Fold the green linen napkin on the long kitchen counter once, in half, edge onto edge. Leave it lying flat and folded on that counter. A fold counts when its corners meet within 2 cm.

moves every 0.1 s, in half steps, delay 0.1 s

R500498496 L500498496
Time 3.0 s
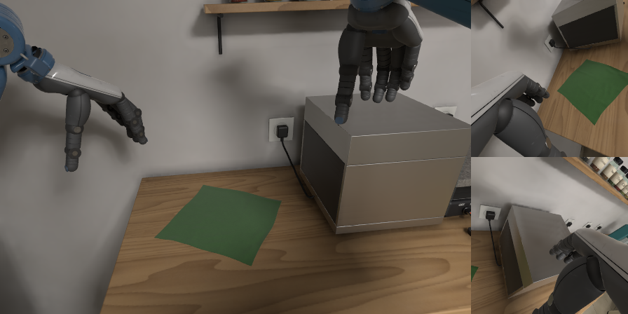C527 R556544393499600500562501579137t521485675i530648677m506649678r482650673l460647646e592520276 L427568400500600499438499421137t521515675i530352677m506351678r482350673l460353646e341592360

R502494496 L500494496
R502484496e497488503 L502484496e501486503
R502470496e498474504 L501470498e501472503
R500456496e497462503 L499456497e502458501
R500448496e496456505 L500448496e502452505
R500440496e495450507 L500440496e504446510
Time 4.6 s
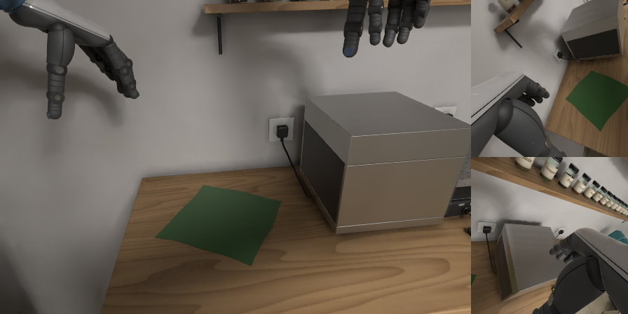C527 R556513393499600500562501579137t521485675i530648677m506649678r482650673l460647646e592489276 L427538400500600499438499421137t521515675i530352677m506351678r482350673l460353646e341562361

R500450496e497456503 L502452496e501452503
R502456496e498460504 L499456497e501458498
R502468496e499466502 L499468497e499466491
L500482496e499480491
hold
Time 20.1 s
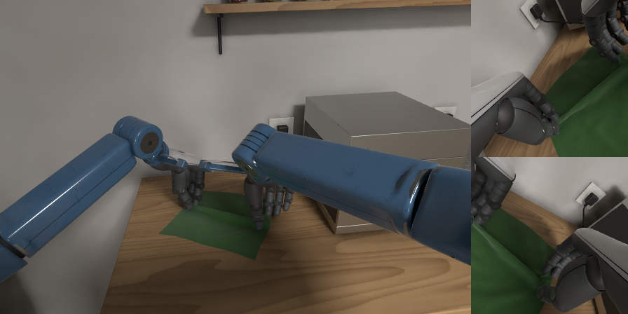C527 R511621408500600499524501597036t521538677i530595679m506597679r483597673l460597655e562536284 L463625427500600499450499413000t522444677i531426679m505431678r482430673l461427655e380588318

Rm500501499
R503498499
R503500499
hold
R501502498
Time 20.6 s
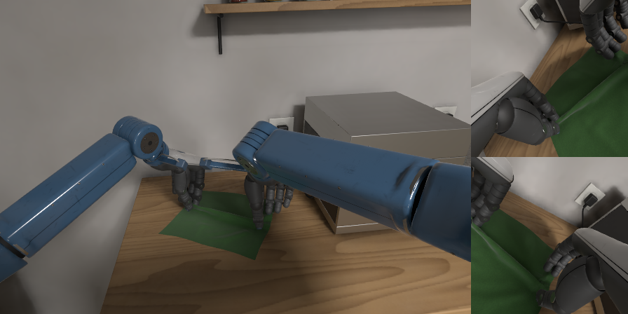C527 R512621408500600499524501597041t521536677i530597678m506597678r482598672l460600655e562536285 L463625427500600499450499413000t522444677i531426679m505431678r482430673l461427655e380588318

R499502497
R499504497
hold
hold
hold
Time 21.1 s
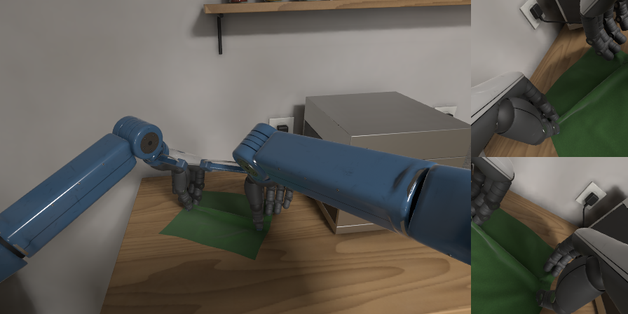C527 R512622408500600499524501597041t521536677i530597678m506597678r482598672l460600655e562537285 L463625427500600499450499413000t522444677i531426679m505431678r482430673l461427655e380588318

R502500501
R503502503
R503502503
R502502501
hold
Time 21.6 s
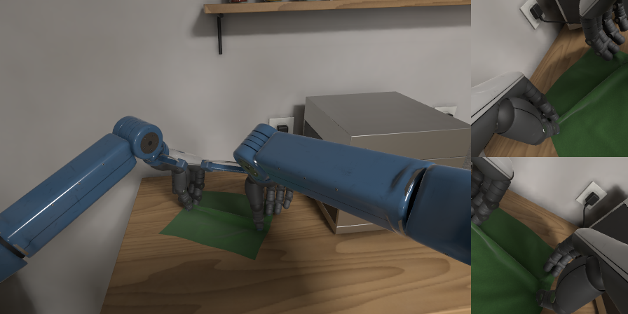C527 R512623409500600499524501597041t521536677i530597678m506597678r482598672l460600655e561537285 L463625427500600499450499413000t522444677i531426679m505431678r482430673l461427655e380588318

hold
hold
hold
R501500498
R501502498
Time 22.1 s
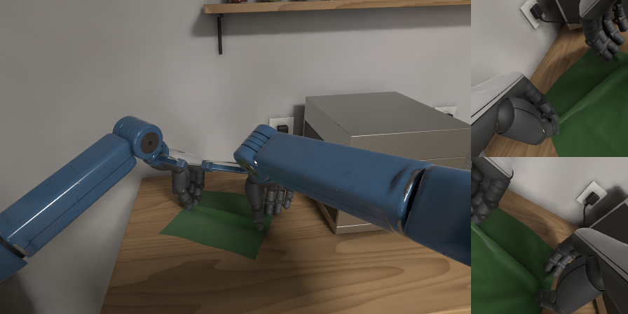C527 R512623409500600499524501597041t521536677i530597678m506597678r482598672l460600655e561537285 L463625427500600499450499413000t522444677i531426679m505431678r482430673l461427655e380588318

R501504498
R499506497
R499506497
R500506496
R500506496
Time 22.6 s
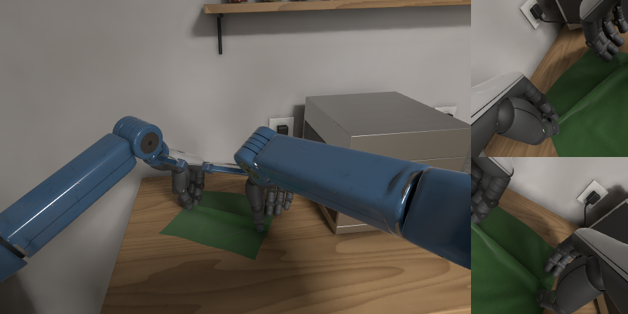C527 R512624410500600499524500597041t521536677i529597678m506597678r482598672l460600655e560538285 L463625427500600499450499413000t522444677i531426679m505431678r482430673l461427655e380588318

Rt501500499
hold
R500504496i501500500
hold
Rt500502500i500499500r500498500l501498500
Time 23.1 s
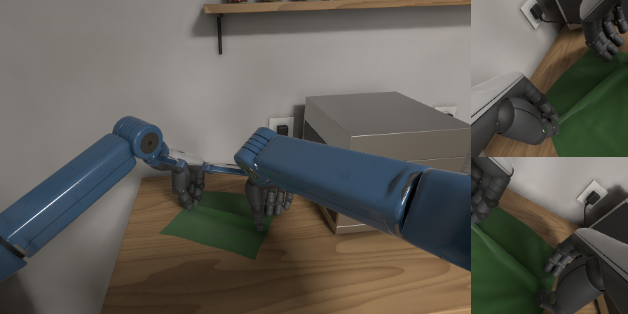C527 R512624410500600500524500597040t521536676i530597678m506597678r482598672l460600655e560538285 L463625427500600499450499413000t522444677i531426679m505431678r482430673l461427655e380588318

Rt501507499i500496499m500498499r500495500l501495500
Rt501512498i500494499m500497499
Rt501511498i500494499r500497500l500497500
Rt500510498i500494499m500497500r500498500l500498500
Rt500509498i500494499m500496500r500497500l500497500
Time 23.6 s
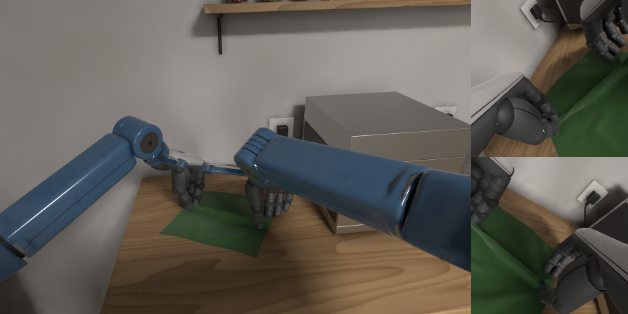C527 R512625410500600500524500597024t523548674i530591677m506594677r482593672l461595655e560538285 L463625427500600499450499413000t522444677i531426679m505431678r482430673l461427655e380588318

R500504496t500507498i500494499m500496499r500497500l500497500
Rt500506499m500496500r500497500l500497500
Ri500497500m500497500r500497500l500497500
Rt500503500i500497500m500497500r500497500l500497500
R500504496t500503500i500496500m500497500r500497500l500497500
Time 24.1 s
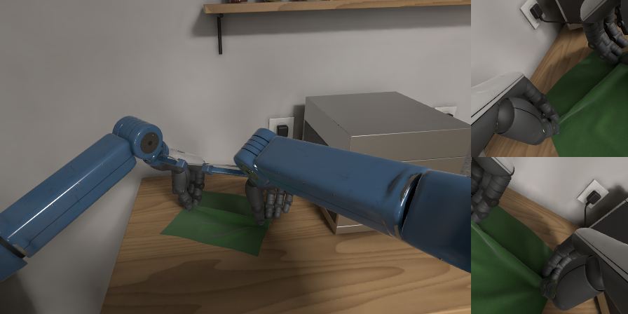C527 R512625410500600500524500597007t523557672i530583676m506588676r482588672l461590655e560538285 L463625427500600499450499413000t522444677i531426679m505431678r482430673l461427655e380588318

Rt500503499m500497500r500497500l500497500
Rt500503499i500497500m500497500r500497500l500497500
Rt500503499i500497500m500497500r500497500l500497500
hold
R502506496t500503500i500498500m500498500r500498500l500498500
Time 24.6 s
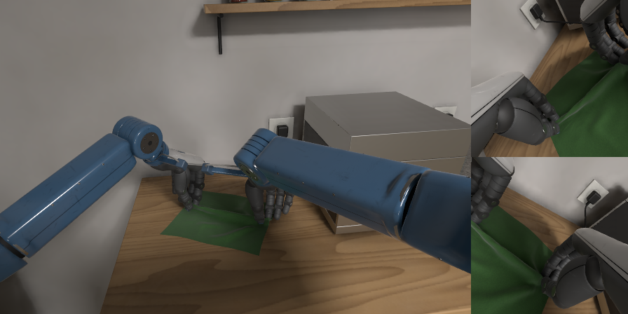C527 R512625410500600500524500597000t523561671i530579675m506583676r482583672l461586655e560538285 L463625427500600499450499413000t522444677i531426679m505431678r482430673l461427655e380588318

Ri500498500r500498500
Rt500503500i499498500m500498500r500498500l500498500
Rt501504499i499497499m500498500r500498500l500498500
R500506494m500498500r500498500l500498500
Rt501504499i500496499m500498500r500498500l500498500
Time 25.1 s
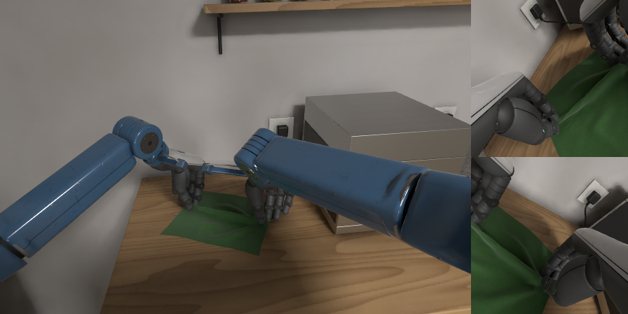C527 R512625410500600500524500597000t522563672i529577675m506580676r482580672l461583655e560538285 L463625427500600499450499413000t522444677i531426679m505431678r482430673l461427655e380588318

hold
Rt501505499r500499500
Ri500495499m500499500r500499500l500499500
Rt501506498r500498500
Ri500494499m500498500l500498500
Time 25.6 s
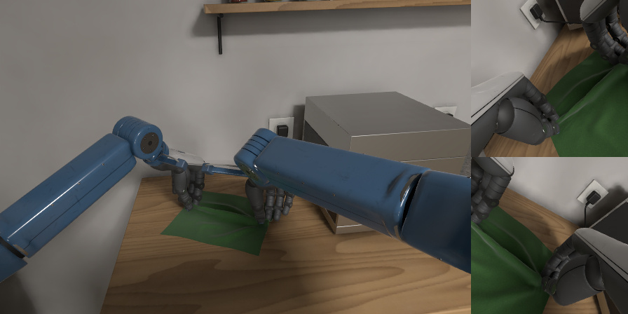C527 R512625410500600500524500597000t522563673i530577676m506578676r482578672l461581655e560538285 L463625427500600499450499413000t522444677i531426679m505431678r482430673l461427655e380588318

R500504494t501507498 L501498498
R500496494r500499500 L501488498
R500484496i499493498m500498500r500499500l500499500 L501478498
R500472496t501508497r500498500l500499500 L501466498
R501464498l500498500 L499462497
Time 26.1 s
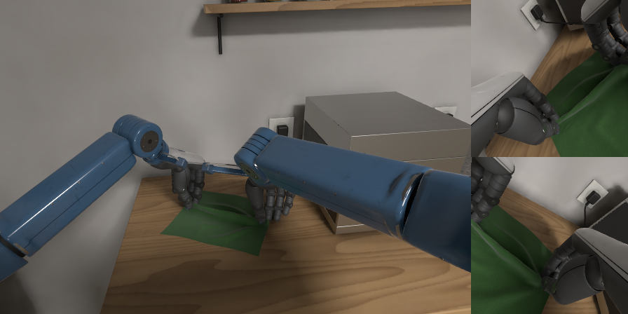C527 R512623410500600500524500597000t522563673i530577677m506577677r482576672l461579655e561537285 L463623427500600499450499413000t522444677i531426679m505431678r482430673l461427655e380588318

R502470496t502509497i500492497m500498499 L500468496
R500480496r500499500 L501480498
hold
Rm500497499 L501496498
hold
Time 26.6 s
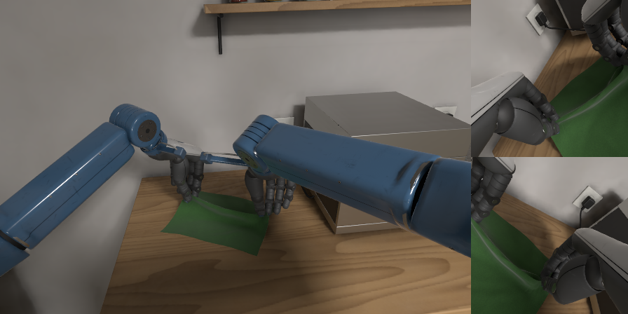C527 R512618409500600499524501597000t522563673i530577677m506577677r482574672l461577655e562536285 L463618427500600500450499413000t522444677i531426679m505431678r482430673l461427655e381588320

hold
hold
Rt501504498i499496498m500501499r500503501l499503500
Rt500488501i500508500m500512501r500511501l498513501
Rt500474504i500521502m500515501r500516500l499517501
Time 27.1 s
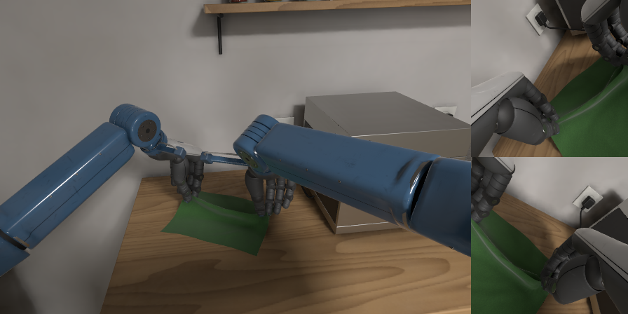C527 R512618409500600499524501597000t522562673i530578677m505577676r482576673l460579655e562536285 L463618427500600499450499413000t522444677i531426679m505431678r482430673l461427655e381588320

Rt500473504i500516501m500516501r500521500l500516500
Rt499483502i500513501m500513501l501510499
Ri500505500r500509500l501509499
hold
hold
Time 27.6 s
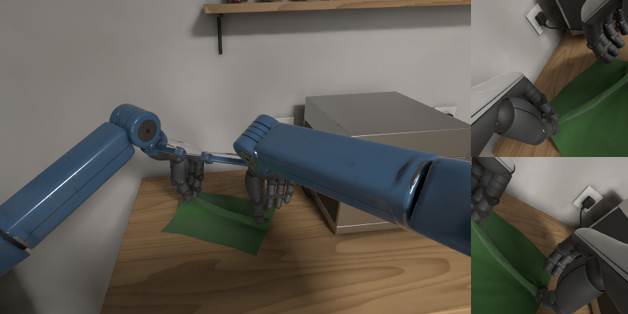C527 R512619409500600499524501597044t521534677i530599678m505599678r482600673l460601655e562536285 L463618427500600499450499413000t522444677i531426679m505431678r482430673l461427655e381588320

hold
hold
hold
hold
hold
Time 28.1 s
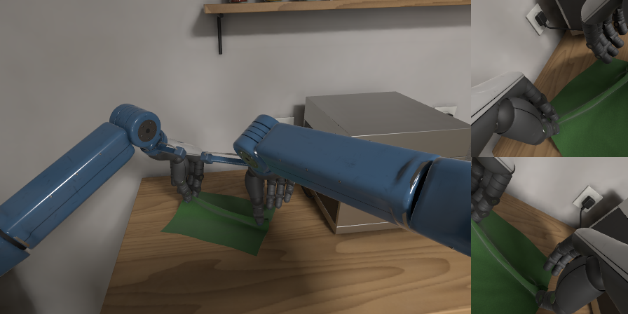C527 R512619409500600499524501597044t521534677i530599678m505599678r482600673l461603655e562536285 L463618427500600499450499413000t522444677i531426679m505431678r482430673l461427655e381588320

hold
hold
R501496498
R500494496
hold
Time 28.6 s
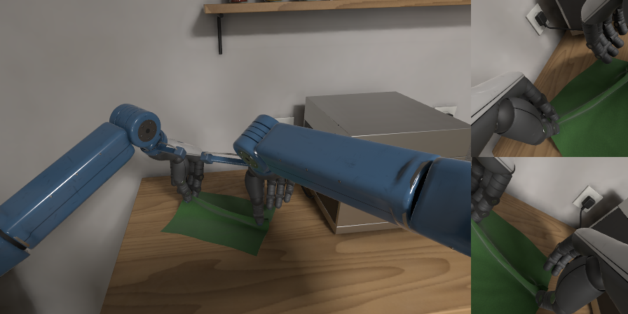C527 R512618410500600499524501597044t521534677i530599678m505599678r482600673l461603655e562536285 L463618427500600499450499413000t522444677i531426679m505431678r482430673l461427655e381588320

R499494491
R497494490
R496496490
R496496490
R496498488
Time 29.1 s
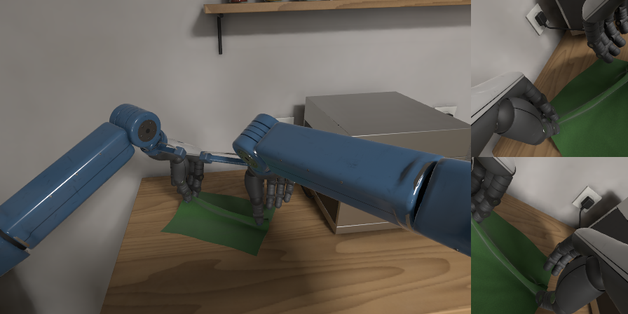C527 R511618408500600500524500597044t521534677i530599678m505599678r482600673l461603655e563536284 L463618427500600499450499413000t522444677i531426679m505431678r482430673l461427655e381588320

R498500488
R497500490
hold
R498498495
hold
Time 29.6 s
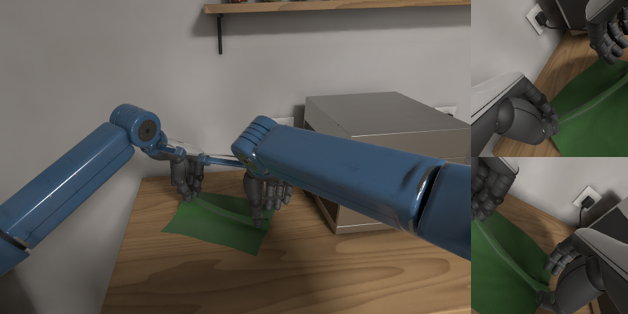C527 R511618407500600499524500597044t521534677i530599678m505599678r482600673l461603655e563537283 L463618427500600499450499413000t522444677i531426679m505431678r482430673l461427655e381588320

hold
hold
R492498499e494494510
R484500502
R480504502
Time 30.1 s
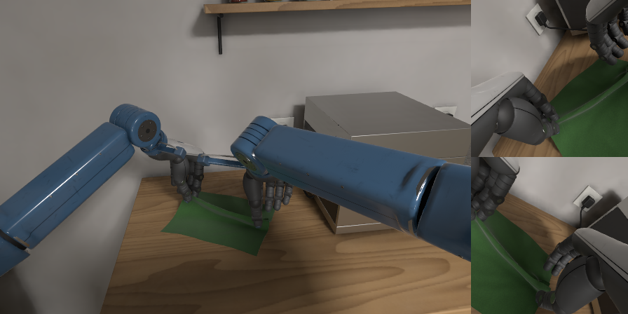C527 R510618407500600499524501597044t521534677i530599678m505599678r482600673l461603655e563536284 L463618427500600499450499413000t522444677i531426679m505431678r482430673l461427655e381587320

R485510500
R492516499
R498518499
R501518498
R503512499
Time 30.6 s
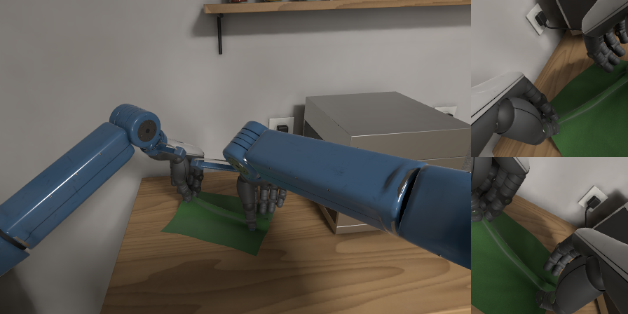C527 R507622408500600499524501597044t521534677i530599678m505599678r482600673l461603655e560538285 L463618427500600499450499413000t522444677i531426679m505431678r482430673l461427655e381588320

R500506500
hold
R499496497
hold
hold
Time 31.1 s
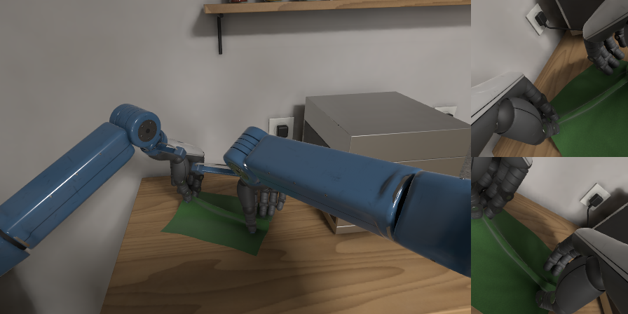C527 R507624408500600499524501597044t521534677i530599678m505599678r482600673l461603655e559539285 L463618427500600499450499413000t522444677i531426679m505431678r482430673l461427655e381587320

R502498501t500504500i500497500m500498500r500498500l500498500
R503498503t500508500i500494500m500495500r500494500l500495500
Ri500493500m500494500l500495500
R501496498t500506500i500493500m500494500r500494500l500495500
Rt500505500i500493500m500494500r500494500l500495500
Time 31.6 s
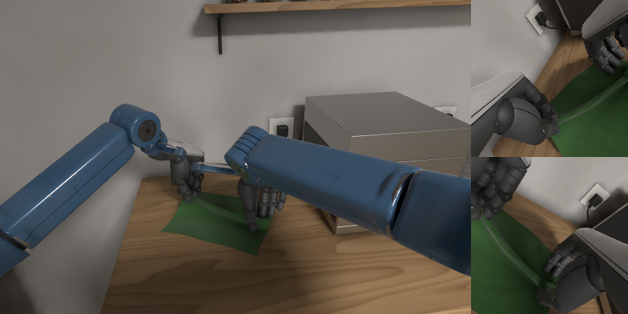C527 R508624409500600499524501597031t521541677i530592678m505594678r482595673l461598655e559539285 L463618427500600499450499413000t522444677i531426679m505431678r482430673l461427655e381588320

Rt500505500i500493500m500494500r500494500l500495500
Rt500506500i500493500m500494500r500494500l500495500
Rt500506500i500493500m500494500r500494500l500495500
Rt500506499i500493499m500494499r500494500l500495500
Rt500506499i500493499m500494499r500494500l501495500
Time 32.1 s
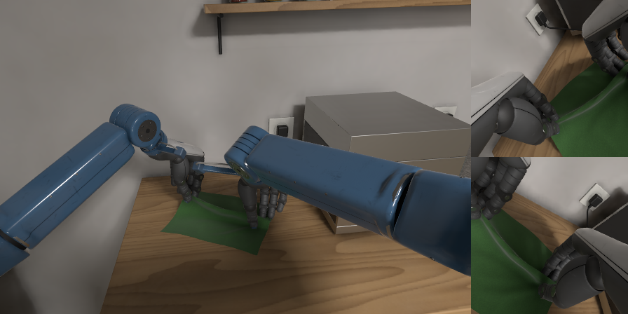C527 R508624409500600499524501597012t521550677i530581679m505584678r482585673l460590655e559539285 L463618427500600499450499413000t522444677i531426679m505431678r482430673l461427655e381587320

Rt500505500i500494500m500495500r500494500l501495500
Ri500495500m500496500r500494500l500495500
Rt500504500i500494500m500495500r500494500l500495500
Rt500505500i500495499m500495500r500494499l500495500
Rt500506499m500495500r500494499l500495500
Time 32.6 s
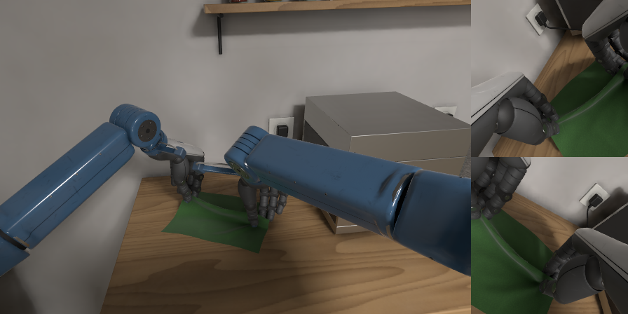C527 R508624409500600499524501597000t521555677i531574679m505576678r482575673l461581655e559539285 L463618427500600499450499413000t522444677i531426679m505431678r482430673l461427655e381587320

Rt500506499i499496499m500495500l500495500
Rt501508497i499495498m500499499r500498500l500494500
Rt502515495i499490496m501498498
Rt503523492i498486495m501496498
Rt503523492
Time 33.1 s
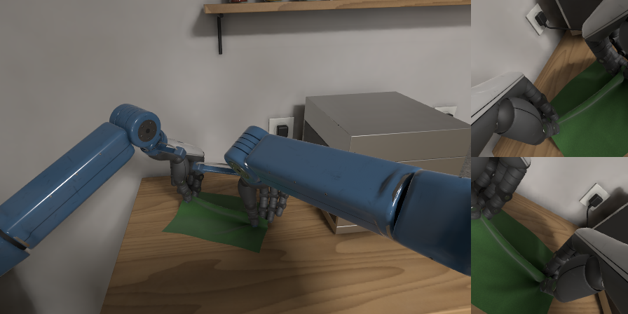C527 R508624409500600499524501597000t521557677i531574679m506572677r482570672l461573655e559539285 L463618427500600499450499413000t522444677i531426679m505431678r482430673l461427655e381587320

hold
Rm500496498
hold
R499492497
R500486496
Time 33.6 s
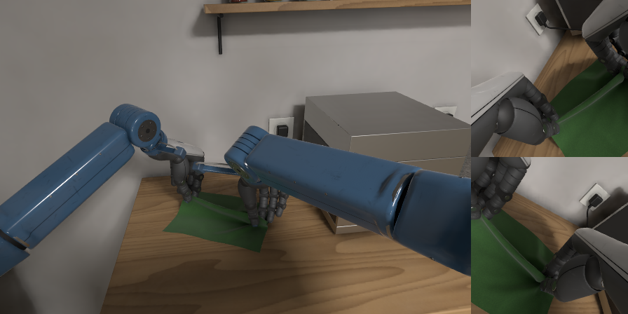C527 R508624409500600499524501597000t520557677i530573679m506572677r482570672l461573655e559539285 L463618427500600499450499413000t522444677i531426679m505431678r482430673l461427655e381588320

R502476496
R502472496
R501472498
R499478497e503486508
R499486497
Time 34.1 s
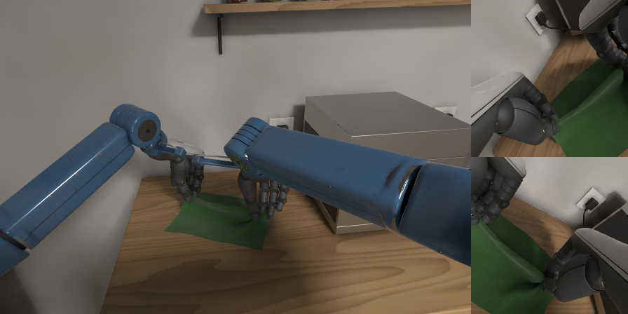C527 R508618409500600500524500597000t520557677i530573679m506572677r482570672l461573655e561536285 L463618427500600499450499413000t522444677i531426679m505431678r482430673l461427655e381587320

hold
hold
hold
hold
L501506498
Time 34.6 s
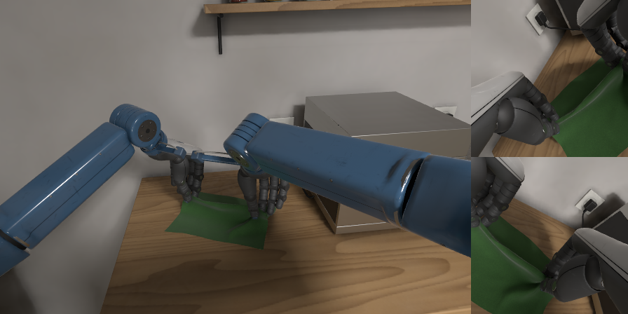C527 R508617409500600499524501597000t520557677i530573679m506572677r482570672l461573655e561536286 L463618427500600499450499413000t522444677i531426679m505431678r482430673l461427655e381587320

L501516498
L500524496
L500524496
L501518498
L501510498t502478492m501505497
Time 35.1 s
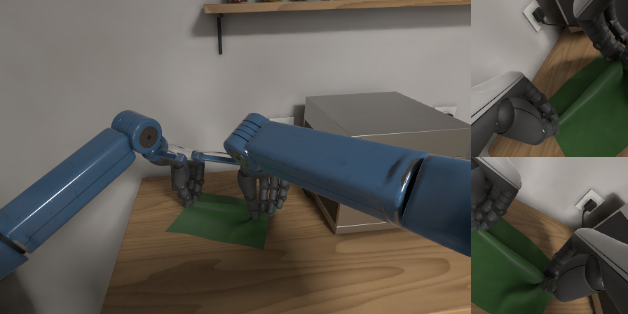C527 R508617409500600499524501597000t520557677i530573679m506572677r482570672l461573655e561536286 L463623427500600499450499413000t522444677i531426679m505431678r482430673l461427655e380588318

L500502496t501486495i499506498m501499499r499495500l500495500
Lt500502498i499493500m500488500r500491500l500491500
L499498493t500513499i499492498m500483500r500486500l500481500
L499498493t500516500i499488499m500483500r501491499l500486500
L497498492t500512501i500488500r500489500l500490500
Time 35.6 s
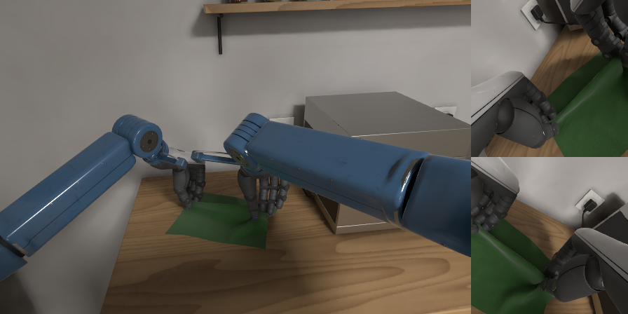C527 R508617409500600499524501597000t520557677i530573679m506572677r482570672l461573655e561536286 L463624426500600499450499413011t522451676i530420677m505416678r482418673l460412655e380588317

L497496492t500504500
L497496490
L499496491t500499500
L499496493
L498496495
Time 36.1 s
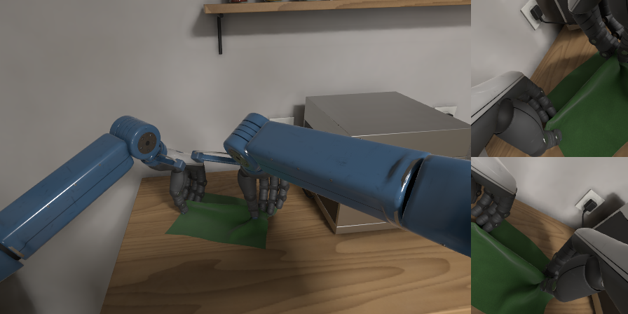C527 R508617409500600499524501597000t520557677i530573679m506572677r482570672l461573655e561536286 L463624425500600500450499413027t521457676i530410678m506410677r482409673l460406655e379588316

hold
L500498496
hold
hold
hold
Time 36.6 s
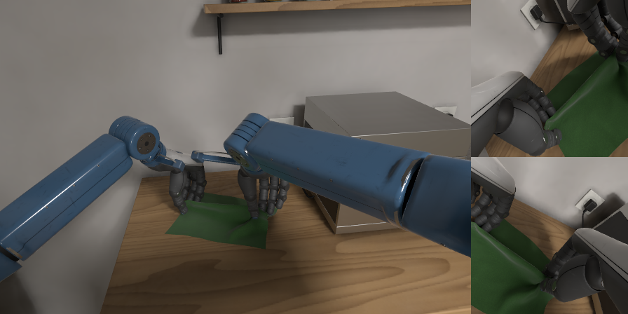C527 R508617409500600499524501597000t520557677i530573679m506572677r482570672l461573655e561536286 L462624425500600499450499413026t521457676i530410678m506410677r482409673l460406655e379588316

L504496495500502500500t500504500i500497500m500497500r500496500l501497500
L507496492500504500500
L511496489500504500500
L509498489500504500500l500499500
hold
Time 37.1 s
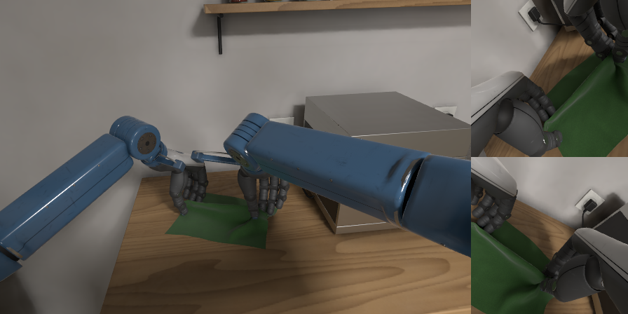C527 R508617409500600499524501597000t520557677i530573679m506572677r482570672l461573655e561536286 L464624424500600499448499414033t521461676i530407678m506407677r482405673l461403655e379588316

hold
hold
hold
L501500498
L502502496
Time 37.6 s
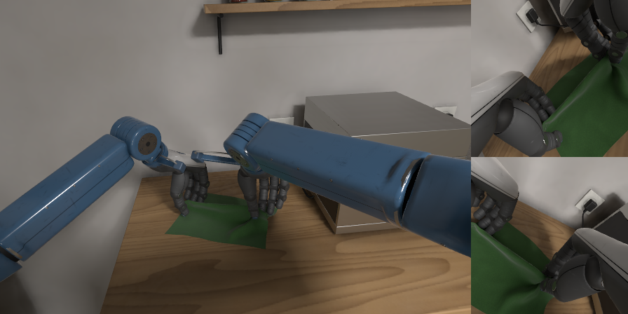C527 R508617409500600499524501597000t520557677i530573679m506572677r482570672l461573655e561536286 L464624423500600499448499415033t521461676i530407678m506407677r482405673l461403655e379588316

L502504496
L502504496
L499504497
L499506497
hold
